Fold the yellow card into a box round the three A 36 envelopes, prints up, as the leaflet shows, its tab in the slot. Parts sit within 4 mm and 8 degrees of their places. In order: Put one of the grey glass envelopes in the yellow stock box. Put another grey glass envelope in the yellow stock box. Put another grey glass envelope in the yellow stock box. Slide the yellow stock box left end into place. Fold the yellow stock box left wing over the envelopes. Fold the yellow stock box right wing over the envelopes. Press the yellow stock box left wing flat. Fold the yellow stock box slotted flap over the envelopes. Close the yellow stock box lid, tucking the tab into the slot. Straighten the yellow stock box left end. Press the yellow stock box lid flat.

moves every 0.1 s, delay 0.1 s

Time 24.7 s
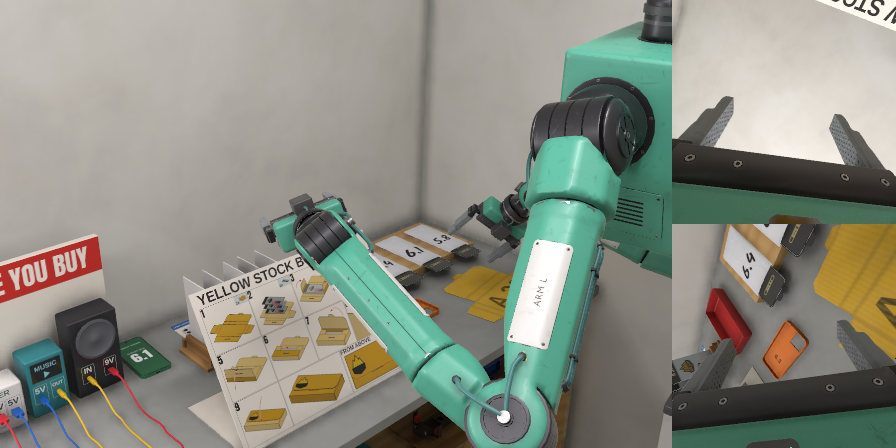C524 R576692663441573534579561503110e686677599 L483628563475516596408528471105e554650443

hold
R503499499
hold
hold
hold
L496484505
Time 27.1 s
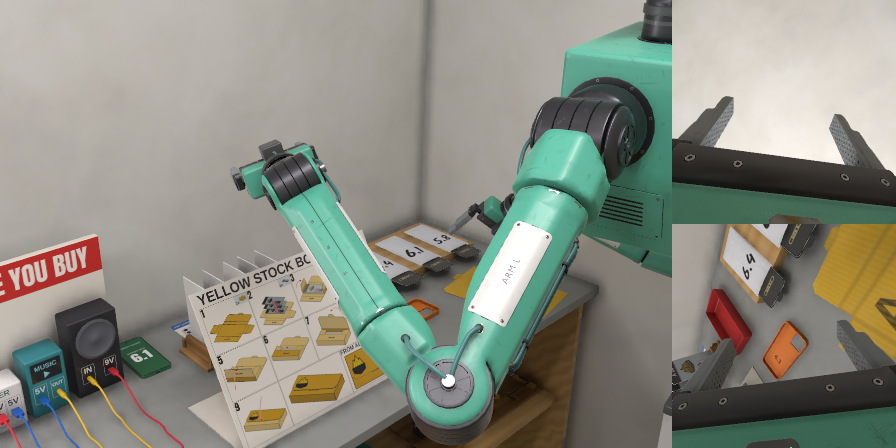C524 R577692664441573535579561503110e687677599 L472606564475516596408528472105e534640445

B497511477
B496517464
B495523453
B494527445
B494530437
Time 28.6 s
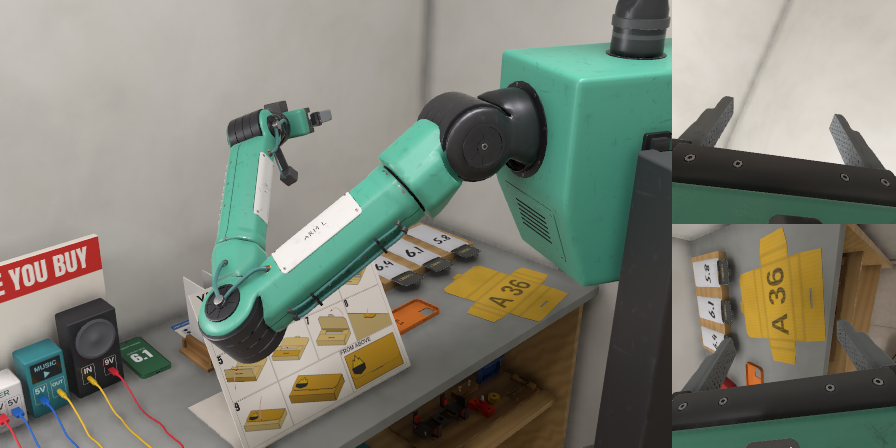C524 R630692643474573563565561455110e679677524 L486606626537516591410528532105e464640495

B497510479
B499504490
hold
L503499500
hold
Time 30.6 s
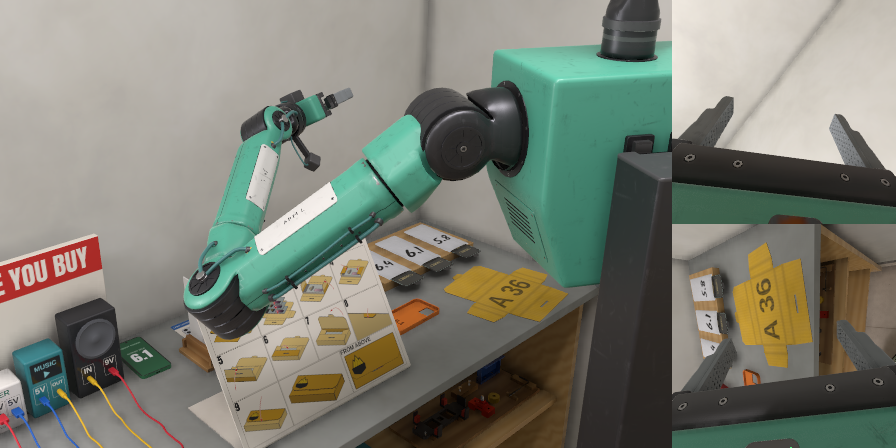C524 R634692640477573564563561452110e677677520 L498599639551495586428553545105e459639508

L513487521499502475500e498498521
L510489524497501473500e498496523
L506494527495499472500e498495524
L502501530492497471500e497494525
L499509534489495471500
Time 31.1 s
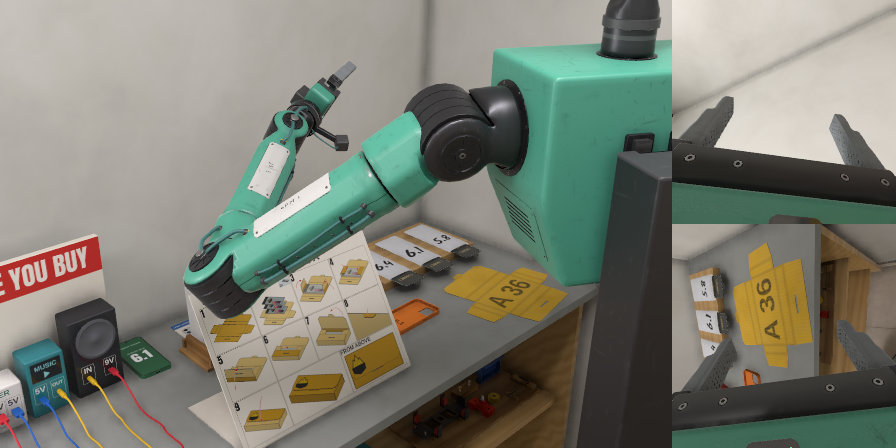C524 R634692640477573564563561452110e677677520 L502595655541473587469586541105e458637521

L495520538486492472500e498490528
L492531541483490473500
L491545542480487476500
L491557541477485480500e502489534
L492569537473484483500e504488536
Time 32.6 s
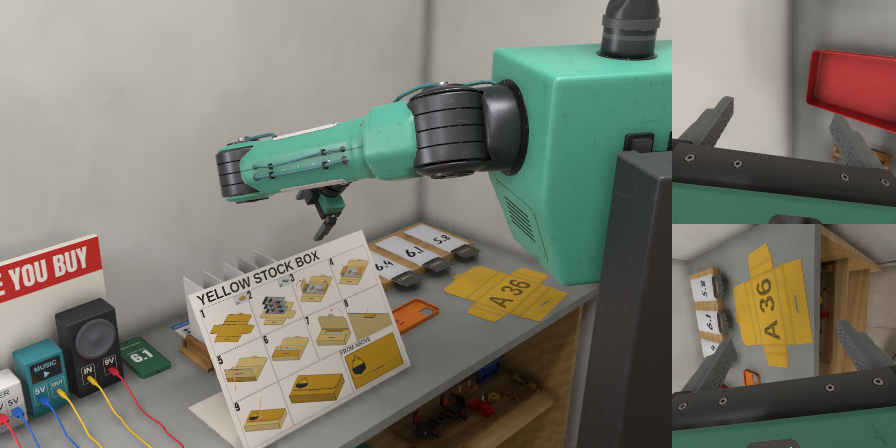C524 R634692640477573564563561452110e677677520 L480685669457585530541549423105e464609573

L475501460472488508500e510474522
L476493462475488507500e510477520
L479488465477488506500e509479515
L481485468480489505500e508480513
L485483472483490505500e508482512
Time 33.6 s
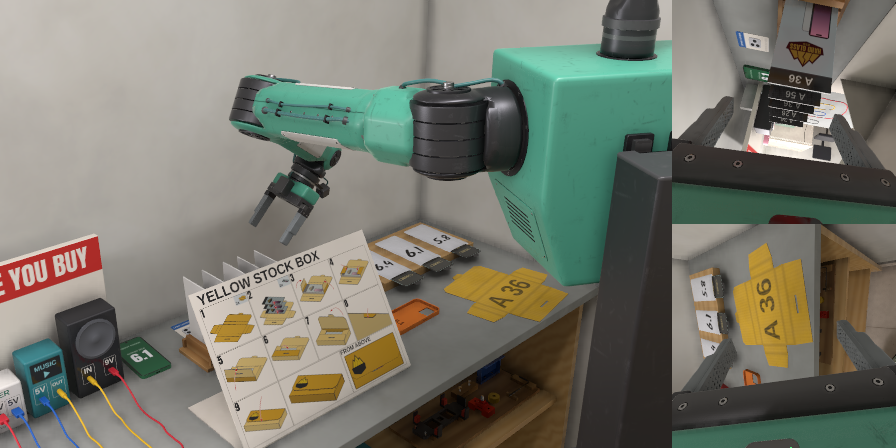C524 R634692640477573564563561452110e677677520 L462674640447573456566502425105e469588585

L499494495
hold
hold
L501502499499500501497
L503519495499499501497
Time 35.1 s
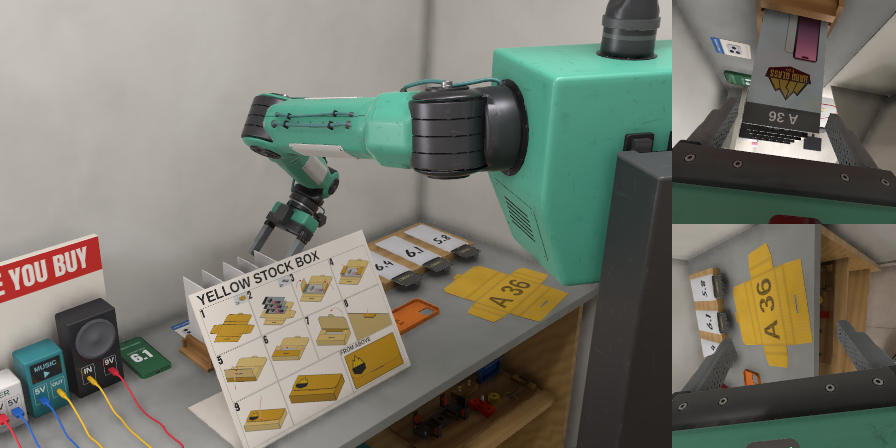C524 R634692640477573564563561452110e677677520 L462690636448570451568499427093e473599587

L501499499500500501497
L501499499500500500497
L501498499500500500497
L501498498501500500497
L501499498501500500497e502497503
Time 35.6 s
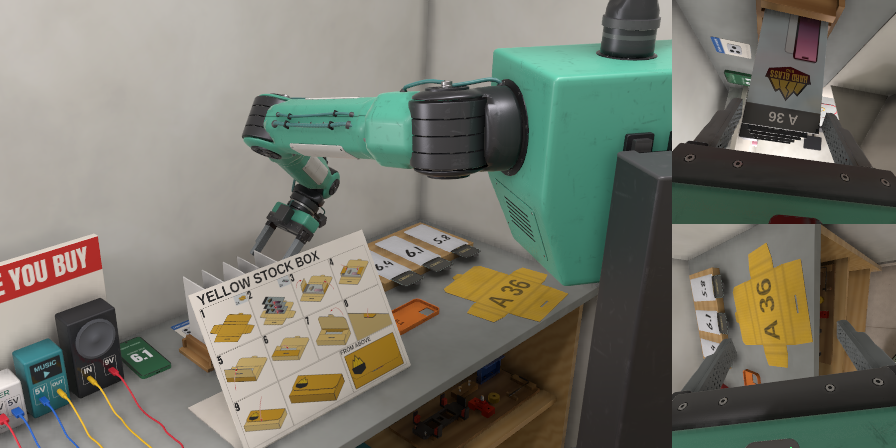C524 R634692640477573564563561452110e677677520 L462690636448570452568500427086e473599587

L500499499500500500497e503499503
L501498500500500500497e502501501
L501498499500500500497e501501500
L501499499500500500497e503501502
hold
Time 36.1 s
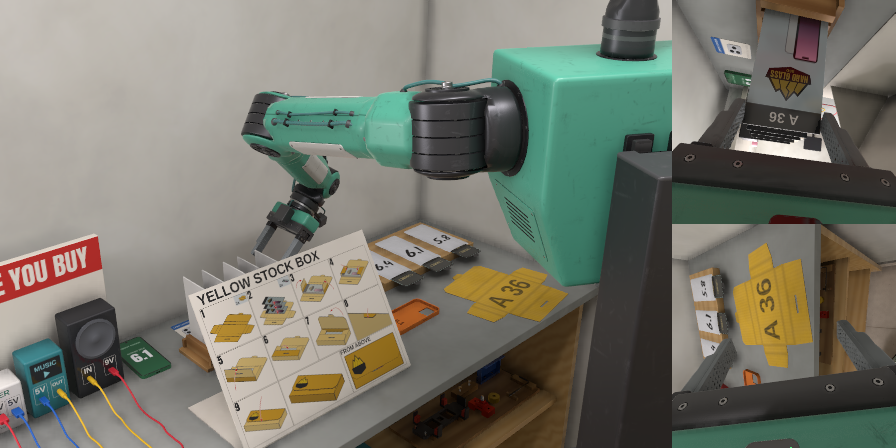C524 R634692640477573564563561452110e677677520 L462690636448570451568500427081e474598588

L501495499500500500497
L501487499500500500497
L500478499500500500497
L501470499500500500497
L506471503502499498497
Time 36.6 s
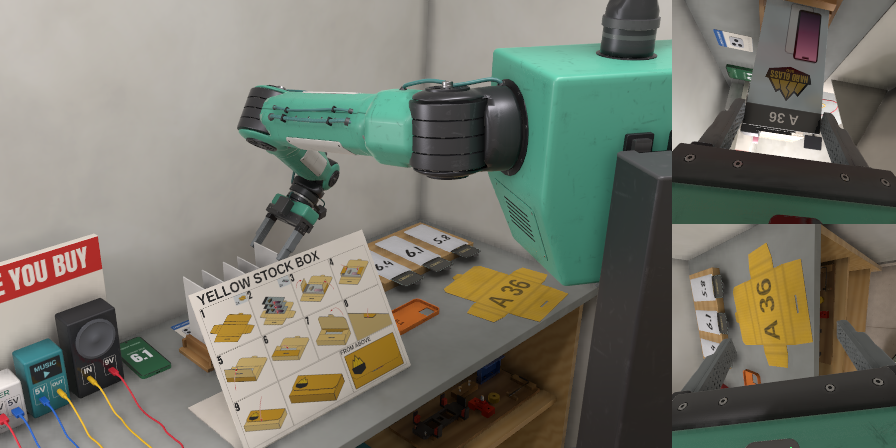C524 R634692640477573564563561452110e677677520 L462682636448570451568500427081e471593586

L515480510506499493497
L525489517510498489497
L533492523512498487497e501494502
L541494526512498486497e505497505
L548496526512498487497e508500507
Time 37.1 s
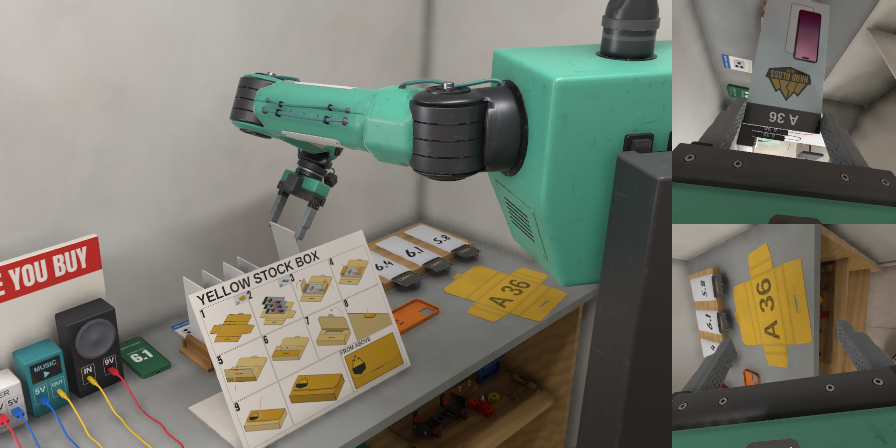C524 R634692640477573564563561452110e677677520 L476675647465587465570500429081e469588585

L551499524512498487497e509503508
L553501523512498487497e509506507
L554504520512498488497e509508506
L555506517511498489497e510509506
L556508514511498489497e510511506
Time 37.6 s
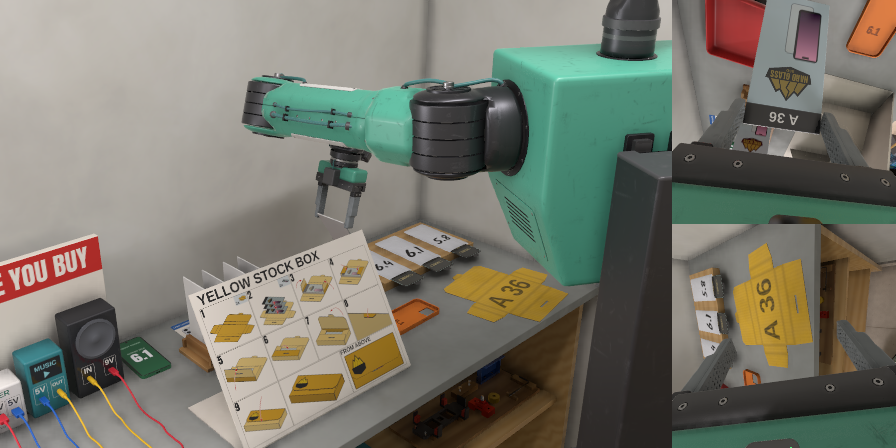C524 R634692640477573564563561452110e677677520 L505677660486598485573500432081e474591589

L556510511511499489497e511514507
L555512509511499489497e510514505
L555514506510499490500e512515506
L553516503510498490500e512515506
L553517501510498490500e512518504
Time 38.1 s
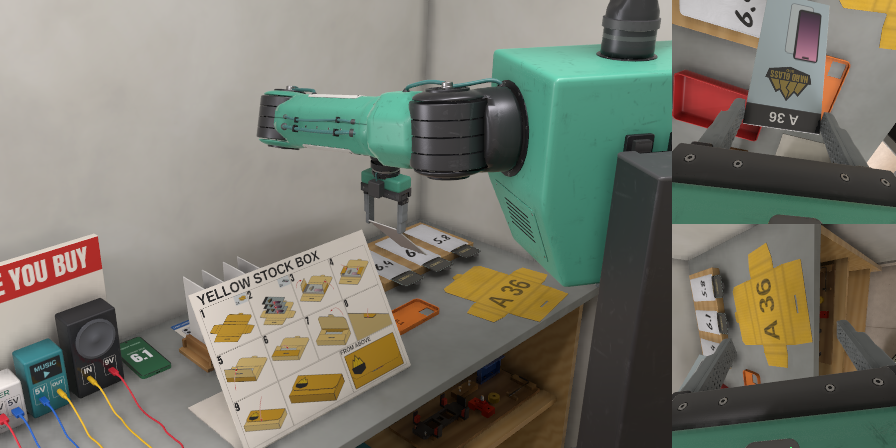C524 R634692640477573564563561452110e677677520 L535684667505600505575500434081e480598593

L552518499510499491500e513522503
L552520497511499491500e513523502
L550522495511499490500e513522502
L549523493510499490500e514522501
L547525492510498491500
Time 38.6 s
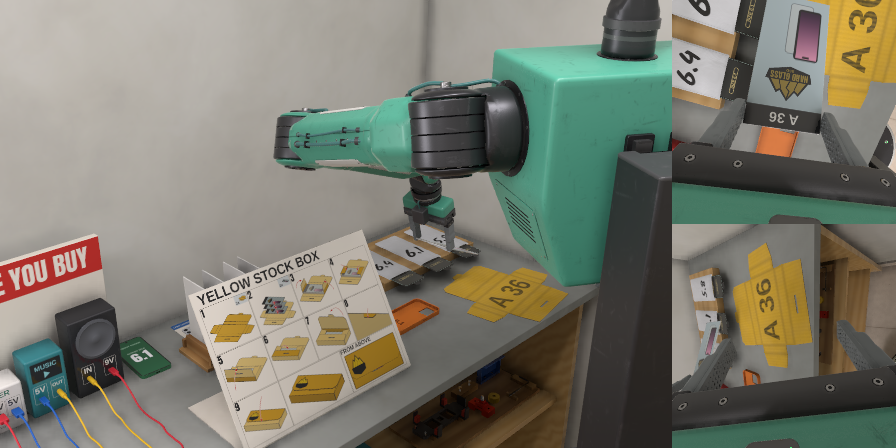C524 R634692640477573564563561452110e677677520 L563696666521594525577500436081e487610594

L546527491511498491500
L544529489511499491500
L542530489511499490500
L539533489512498490500
L536537489512498491500
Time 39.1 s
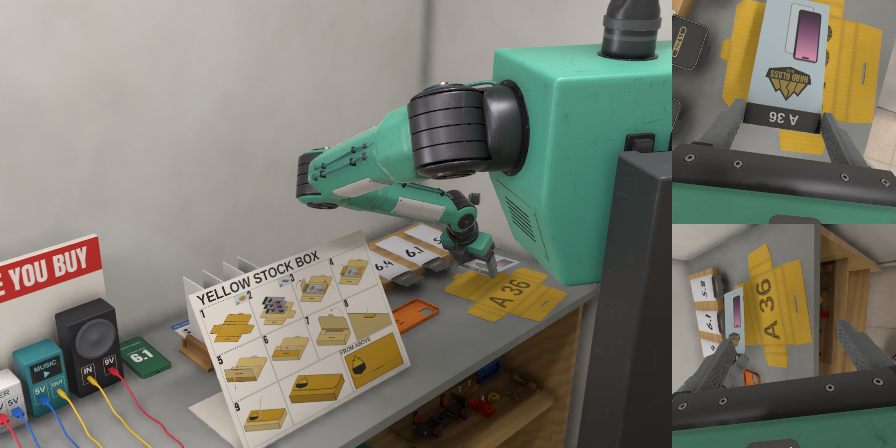C524 R634692640477573564563561452110e677677520 L587713663535582545579500438081e497631590

L530534491511498491500
L520528494509499493500
L510518496506499496500
L502508498
hold
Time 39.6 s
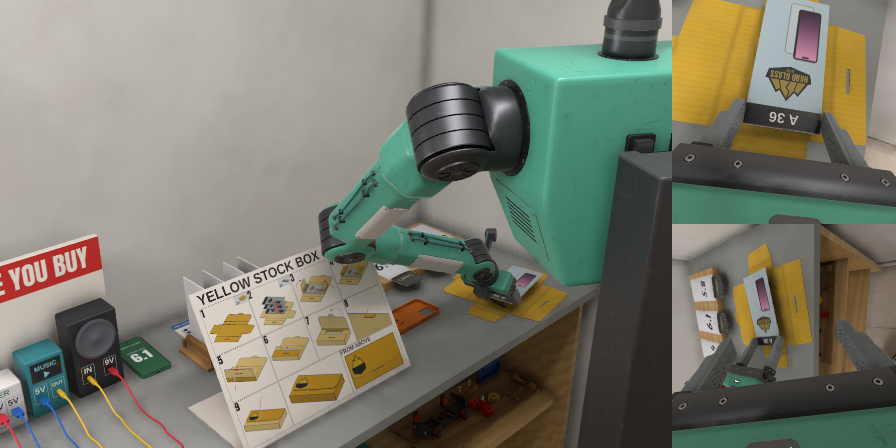C524 R634692640477573564563562452110e677677520 L598726660542571556580500440081e505648580

hold
hold
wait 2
L498498499
hold
hold
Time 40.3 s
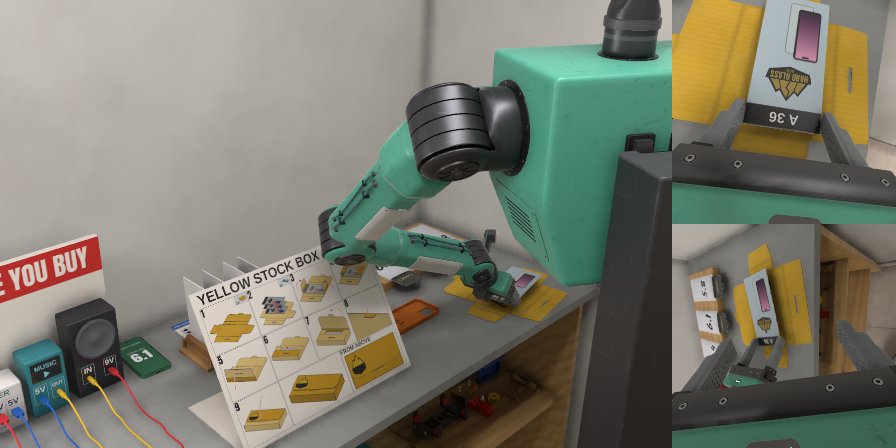C524 R634692640477573564563562452110e677677520 L597725660542571556580500440081e505648580

hold
L499503501498501502500
L497506503495502503500e506483519
L497506502496501502500
L498505501
L499503498
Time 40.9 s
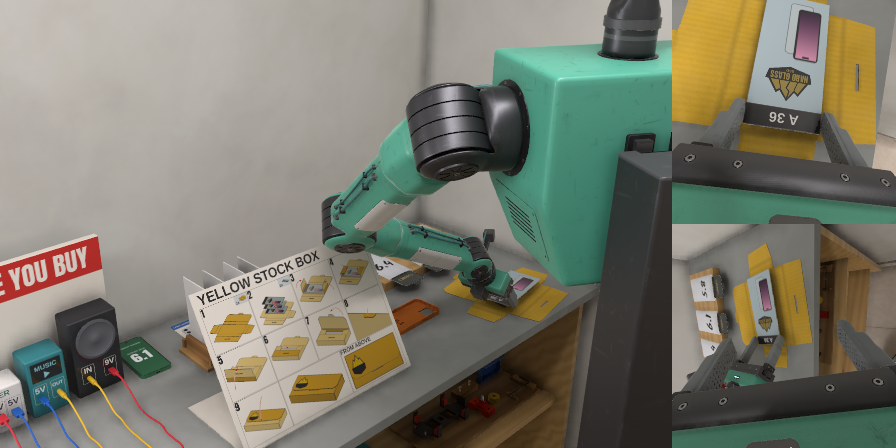C524 R634692640477573564563561452110e677677520 L596728662541575552579499439081e507644584

L499501498500500500513
hold
hold
hold
hold
hold
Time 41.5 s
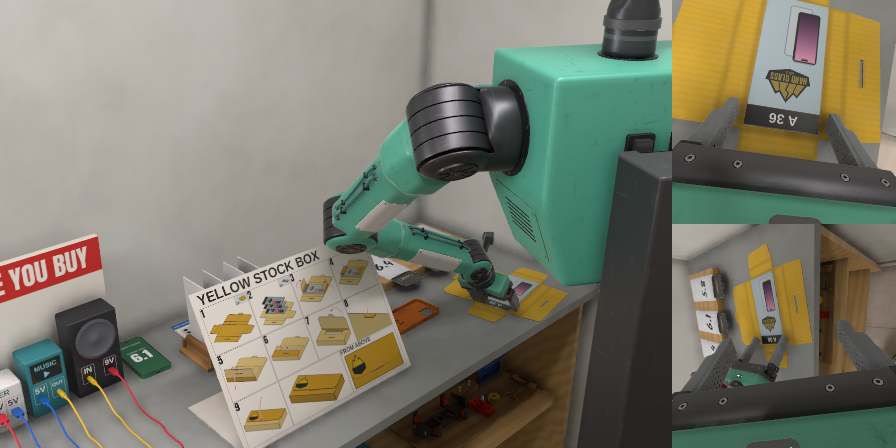C524 R634692640477573564563561452110e677677520 L596729661541575552579499439094e507644584

L500492499500500500506
L500485499500500501511
L497478500497501503500
L492472501493501506500
L482466505490501509500
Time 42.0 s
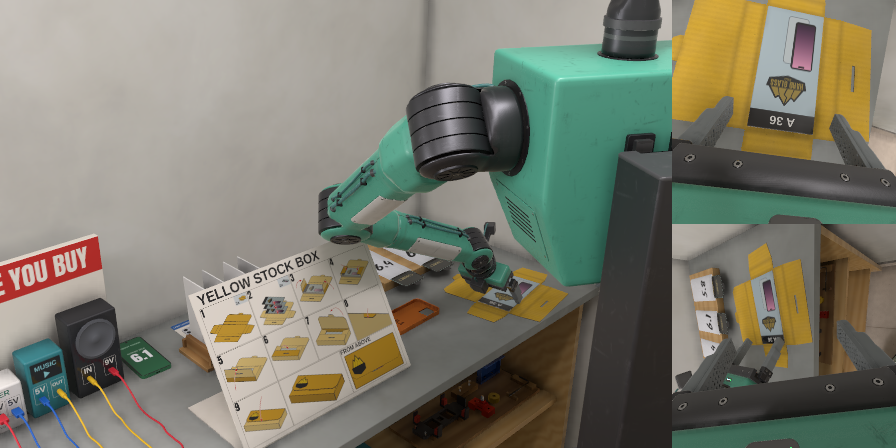C524 R634692640477573564563562452110e677677520 L593718662536581546578500438105e503637589

L473463508488502510500e488450527
L465463510489502510500e486451521
L459466510489501509500e484458513
L456470508490501509500
L454472507490502509500
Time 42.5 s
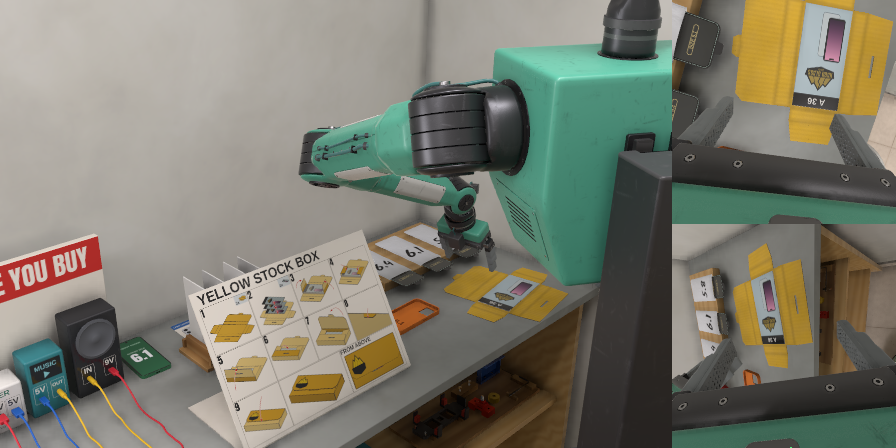C524 R634692640477573564563562452110e677677520 L575702666524593529577500436105e494614597

L453474507491502508500
L451476506491501508500
L451478503491501508500e486480498
L450479501492501508500e486479498
L449481499492501508500e486481496
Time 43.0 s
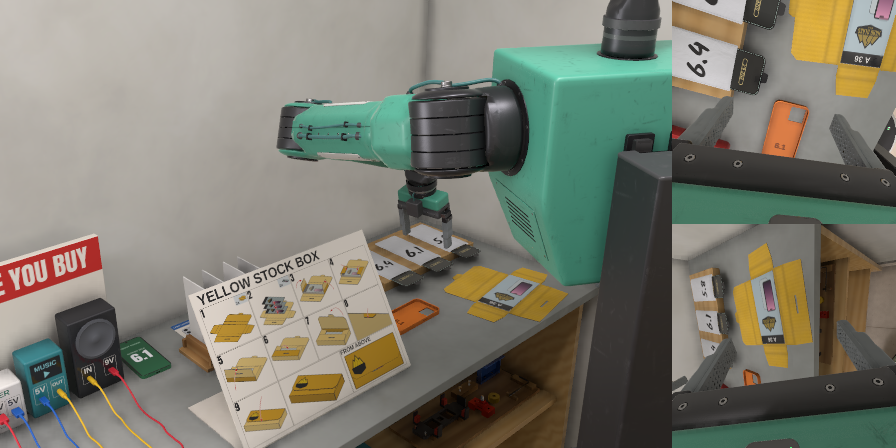C524 R634692640477573564563561452110e677677520 L545688668509599510575500434105e485601596

L449482497492501508500
L449483495492501508500
L448484492492501508500
L448485490492501509500e488486494
L448486488492501509500e487485492
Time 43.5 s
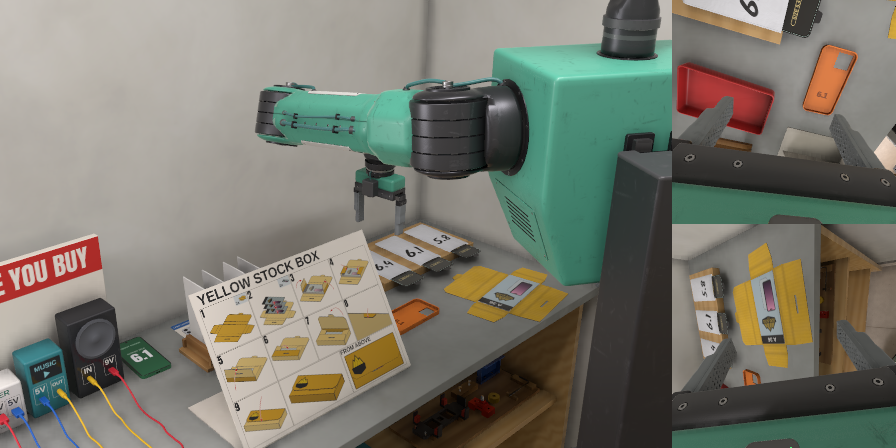C524 R634692640477573564563561452110e677677520 L519681664496600495574500432105e476593591

L449487486492501508500e487488491
L449488483492501508500e488490492
L449490481492501509500
L450492478492501509500
L451493476492501509500
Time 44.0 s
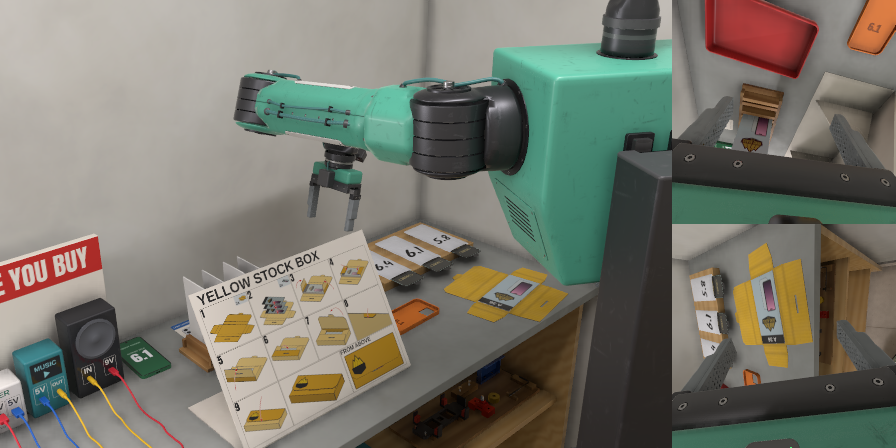C524 R634692640477573564563561452110e677677520 L491675653482596480572500431105e468588584

L452494475492502509500e488493489
L453496473491502510500e490492490
L454498471491501510500e490495489
L455500469491501510500
L456504467490501511500
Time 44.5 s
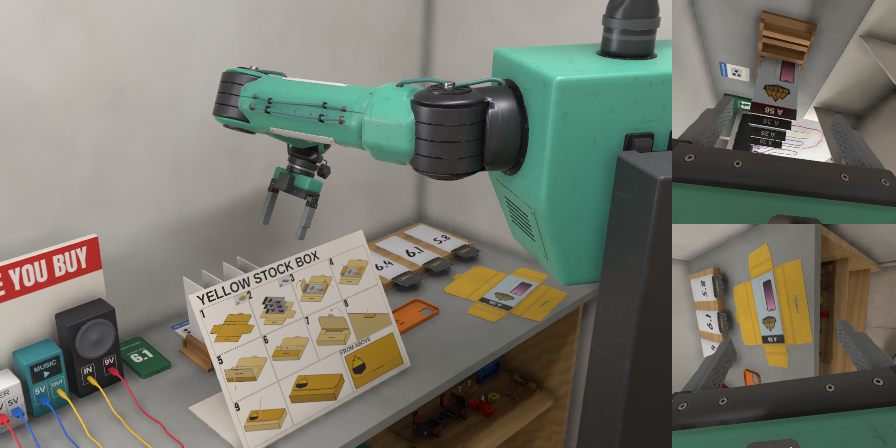C524 R634692640477573564563562452110e677676520 L465674637465587465570500429105e461584576

L458508466490502512500
L461510468490502512500
L471510475491501511500e501504500
L482508483493501508500
L493503492496501504500
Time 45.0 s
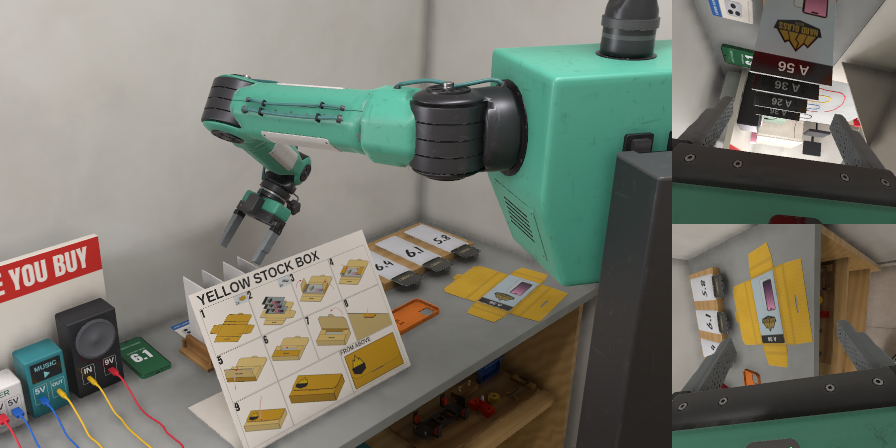C524 R634692640477573564563561452110e677677520 L447680622449571452568500427105e459587574

L499500497
hold
hold
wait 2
L503499500
hold
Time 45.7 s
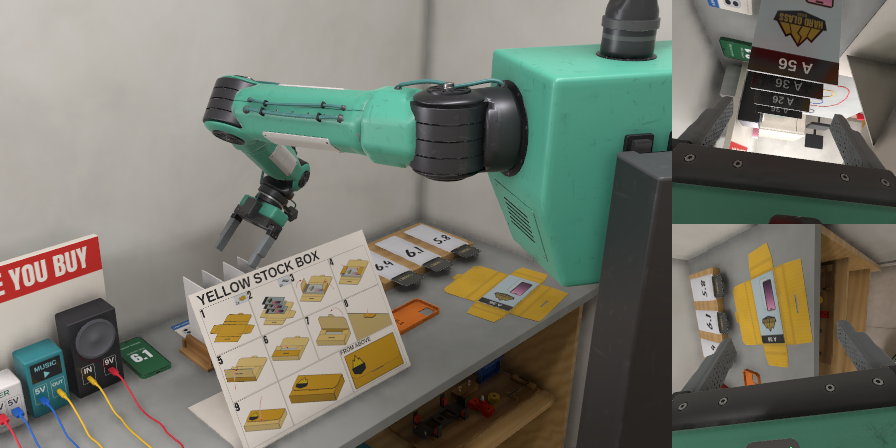C524 R634692640477573564563561452110e677677520 L447680622448570451568499427105e459588574

hold
hold
L501511498501500501497
L501523497501500501497
L501522498
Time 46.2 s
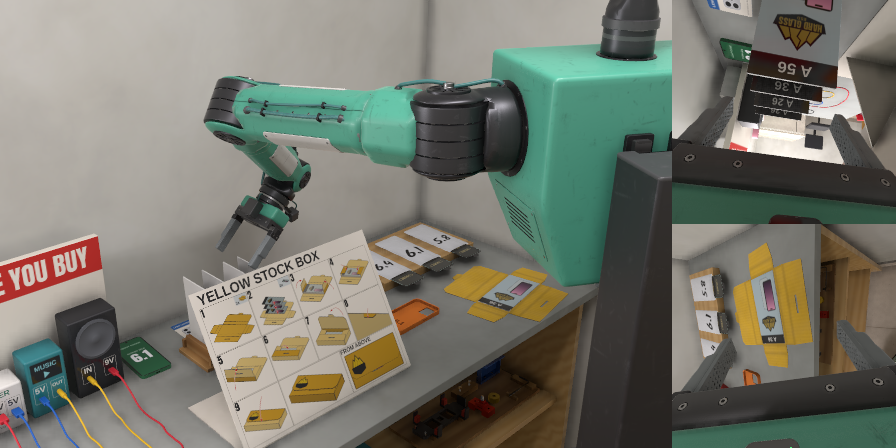C524 R634692640477573564563561452110e677677520 L447684621448570452568500427102e461591575

L501515499501500500497
L501507499
L502501499500500500497
hold
L501498499500500500497
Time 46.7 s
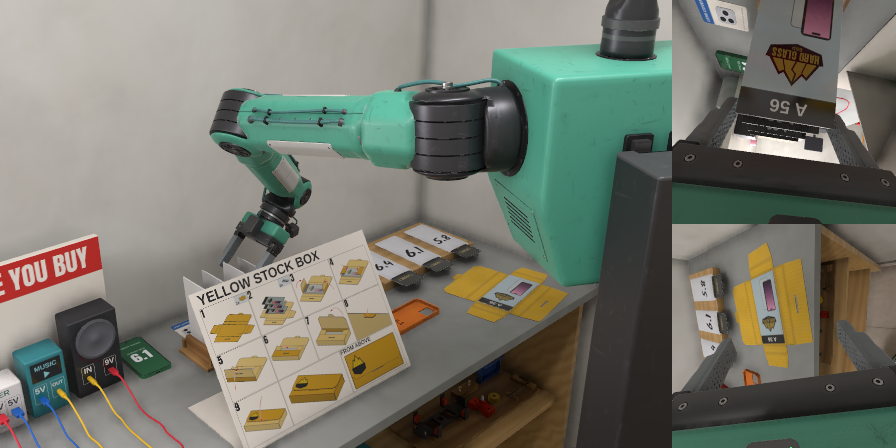C524 R634692640477573564563561452110e677677520 L447690621448570452568501427096e462594576

hold
L501498499500500500497
hold
L502499499500500500497
hold
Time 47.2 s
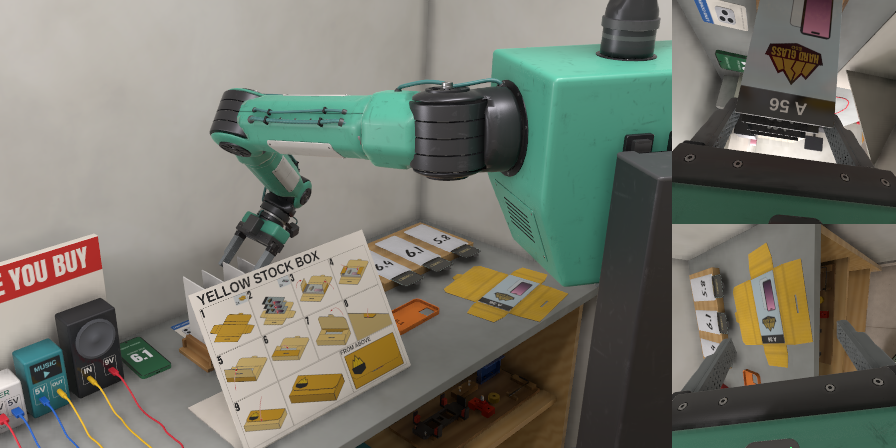C524 R634692640477573564563561452110e677677520 L447690621448570452568500427087e462594576

L501499500501500500497
hold
L501498499500500500497
hold
L501498499500500500497
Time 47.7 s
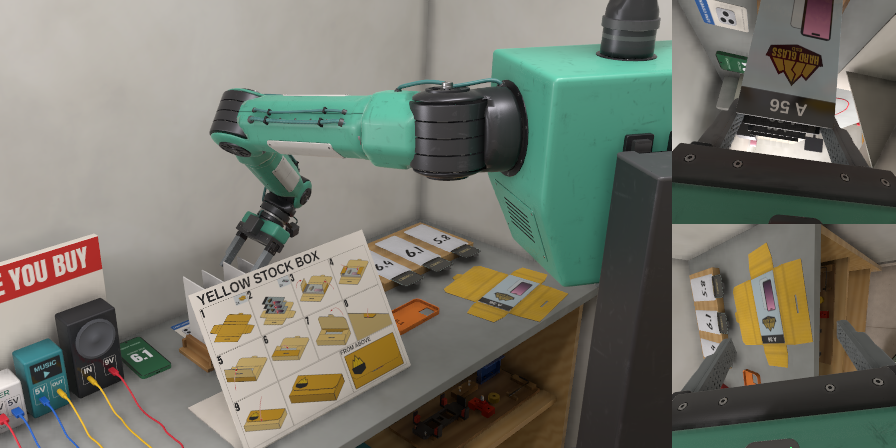C524 R634692640477573564563561452110e677677520 L447690621448571452568500427082e461594576

hold
L501497499500500500497
L501491499500500500497
L501482499500500500497
L501466499500500500497e493480494
L502452499500500500497e491472492
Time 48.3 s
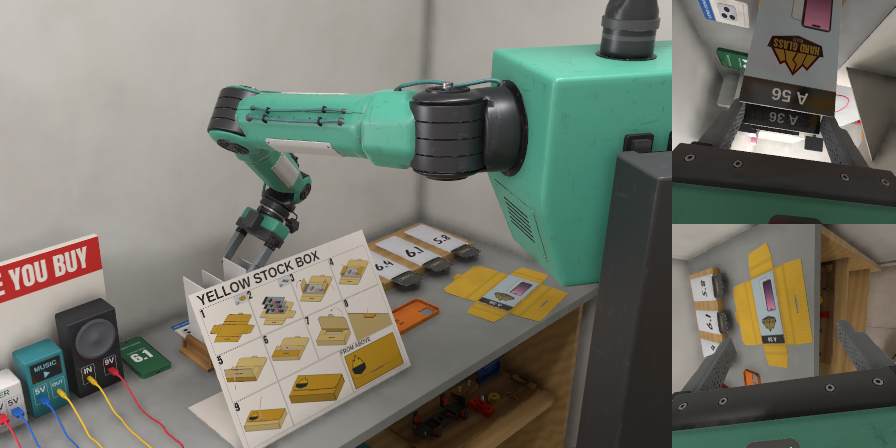C524 R634692640477573564563561452110e677677520 L447684621448571452568500427081e459589573

L502446499500500500497e491470491
L501445499500500501497
L501444500500499501497
L502446500499499500497
L506452503499500500497
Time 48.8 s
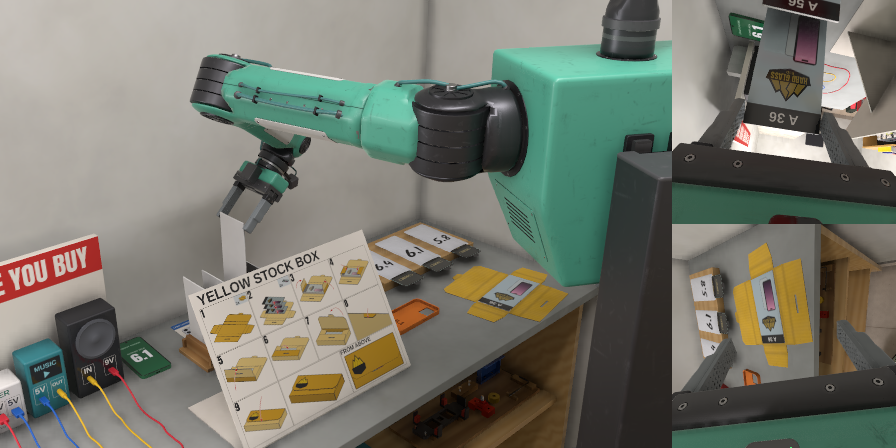C524 R634692640477573564563561452110e677677520 L447652622448571452568500427081e454574566

L512460508501500499497e504483504
L523468516505499495497e506484506
L534474523509498490497
L541483528510498488497
L543491529510498488497
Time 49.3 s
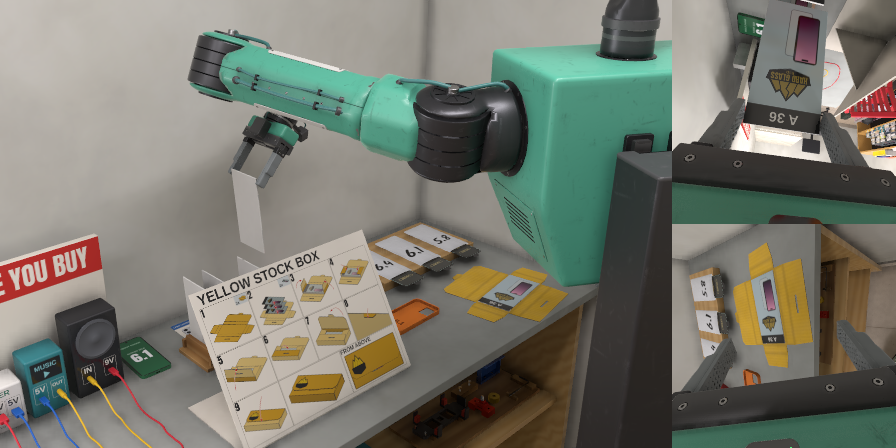C524 R634692640477573564563561452110e677677520 L458637631456580459569501428081e457567569

L545499529510499489497e513501518
L546503529510499490497e514502518
L548506527509499490497e515505519
L545508524508499491497
L527506514505499495497
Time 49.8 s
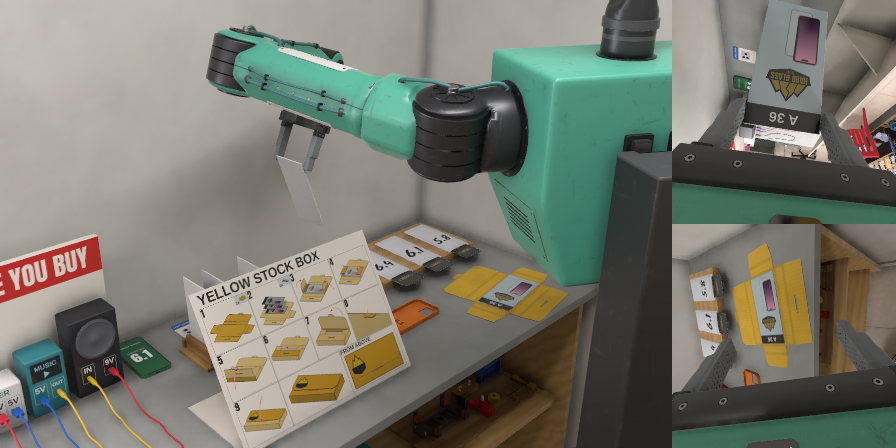C524 R634692640477573564563561452110e677677520 L482638648474593474571500430081e463569578

L509502503502499498497
L501499499501500499497
L499498498500500500497
L500499498500500500500
L501499499500500500497
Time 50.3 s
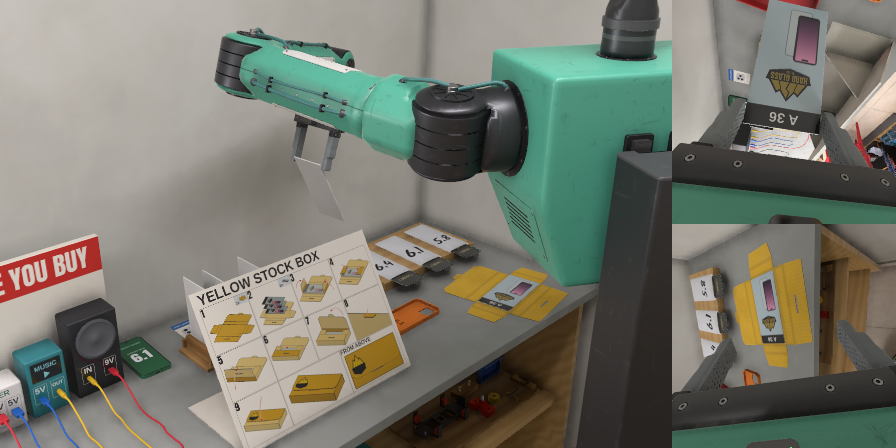C524 R634692640477573564563561452110e677677520 L486639651477595476572500430081e464569579

L501499499500500500497
L512502504502500499497
L531509514505499495497
L544515520508499492497e515510517
L548519520508499492497e515511515
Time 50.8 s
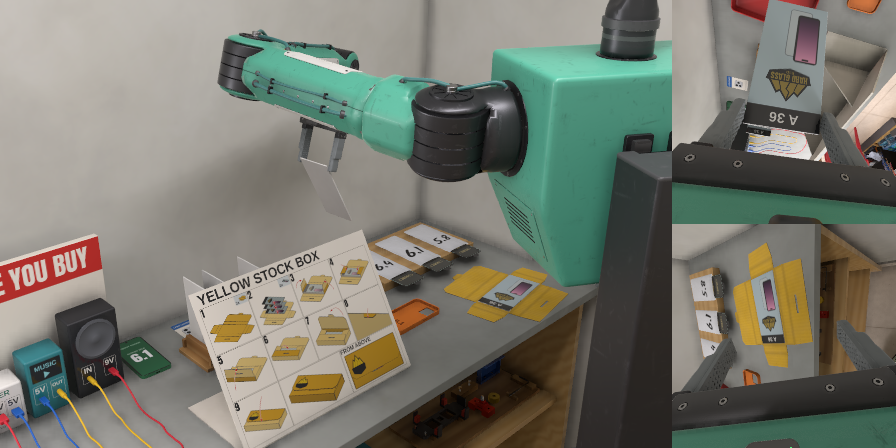C524 R634692640477573564563561452110e677677520 L495642655482597481572500431081e467572583

L548520517508499492497e515514515
L547522515508499492497e514516513
L546523513508499492497e514518513
L546525510508499492497e515518513
L546526509509499492497
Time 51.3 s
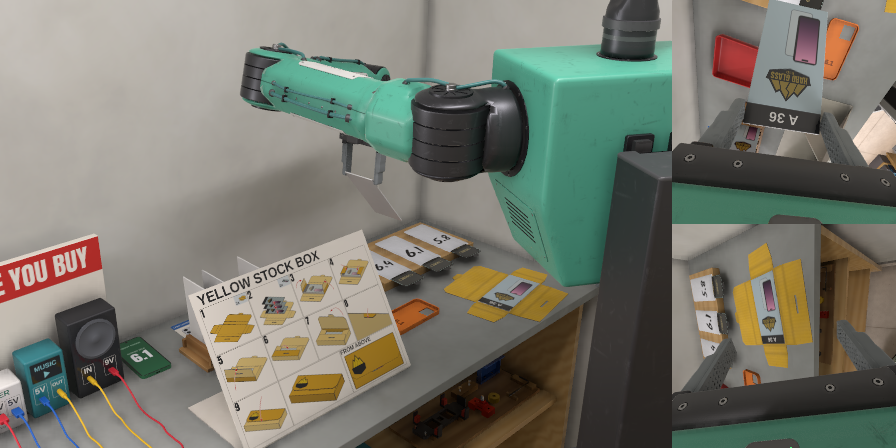C524 R634692640477573564563561452110e677677520 L520655666496600496574500433081e475580591

L545527507509499492497
L544527504508499492497
L543529502508499492497e513521507
L543530500508499492497e514521507
L543530498508499492497e514523506
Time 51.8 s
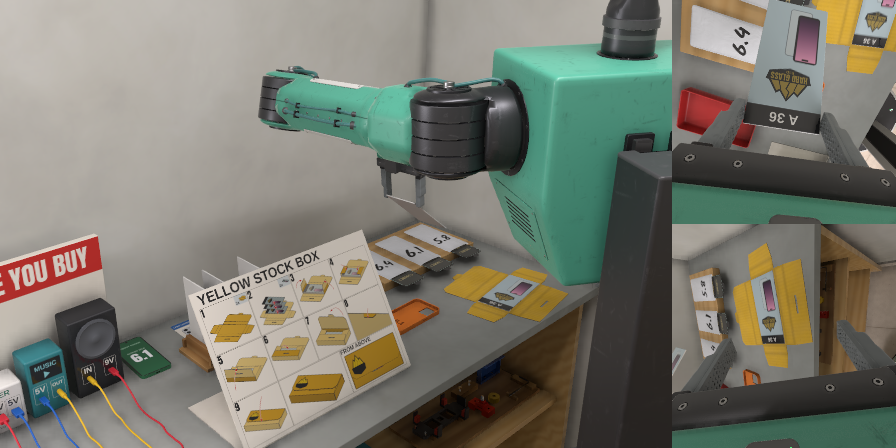C524 R634692640477573564563561452110e677676520 L544671670510599512575500434081e481592595

L542531496508499492497e514525505
R500499499 L540531494509499493497e513526503
L539532492509499493497e513526502
L538533491508499492497e514528501
L536533490508499492497e514529499
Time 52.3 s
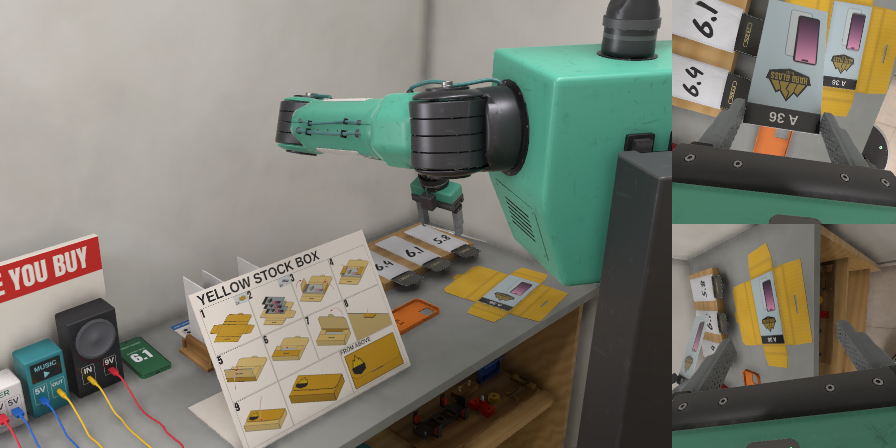C524 R634692640477573564563561452110e677677520 L567689669523593528577500436081e489606597

L535534488509499492497
L534535487509499492497
L532536486510499492497
L530537487510498491497
L528539488510498491497
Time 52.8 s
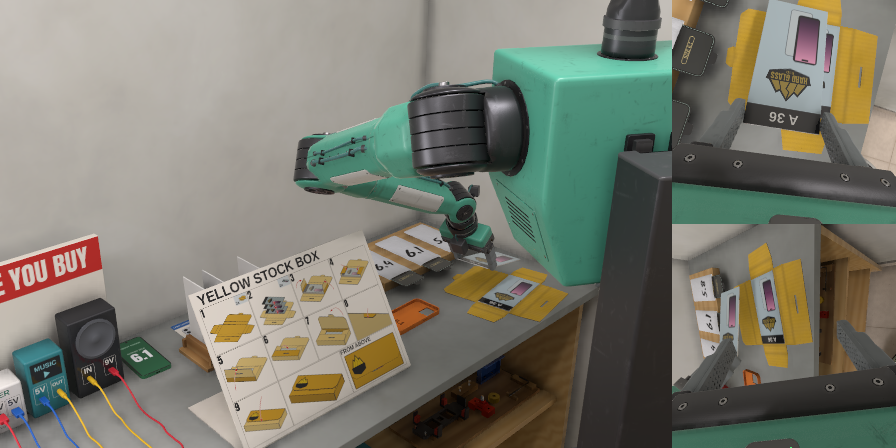C524 R634692640477573564563561452110e677677520 L586709663535583543578500437081e496627592

L522536490510499492497
L514529494509499493497
L507518497506499496500
L502507498
L499500500501500500497
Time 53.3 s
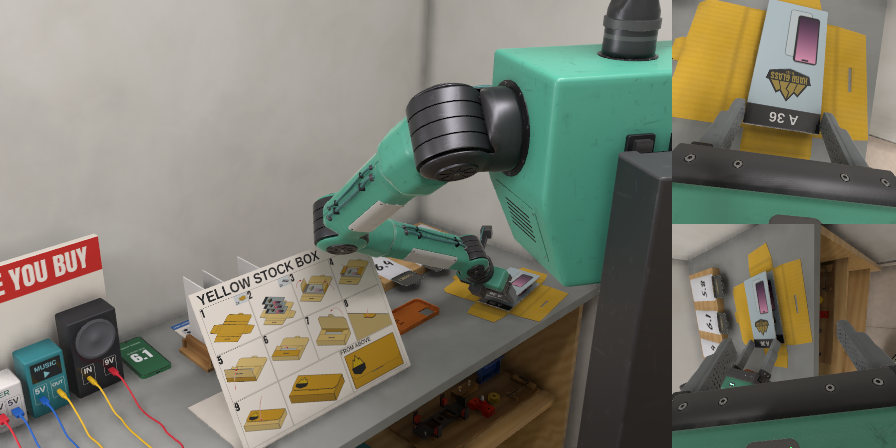C524 R634692640477573564563562452110e677677520 L595724660543571555579500439081e503645581

L499499500
hold
hold
L499499499500500500497
L498499499500500500497
L498499499500500500497
